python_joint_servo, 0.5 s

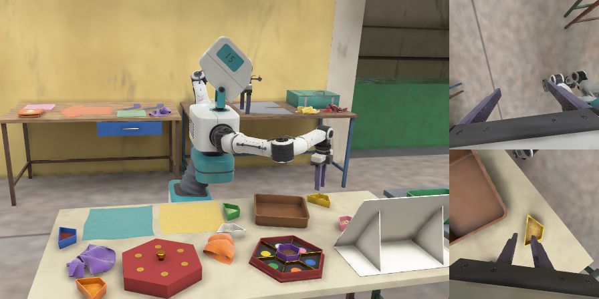R joints 101 60 -95 98 -84 89 -92, 484 -320 902, 6 5 -100, 77 63 8, 36. L joints 10 122 4 93 123 -102 5, 334 496 1085, 0 0 -100, 0 -100 0, 128. Torso joints 283. Base. Camera -330 -1913 1606, 21 93 -30, 98 -21 4
right.servo_j([1.763, 1.047, -1.658, 1.703, -1.460, 1.561, -1.603])
right.gripper.move(0.036)
left.servo_j([0.174, 2.123, 0.071, 1.626, 2.141, -1.775, 0.086])
left.gripper.move(0.128)
torso.move(0.283)
base.move(0.000, 0.000, 0.000)

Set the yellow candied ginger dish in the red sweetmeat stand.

right.servo_j([1.687, 1.025, -1.675, 1.697, -1.504, 1.474, -1.619])
right.gripper.move(0.028)
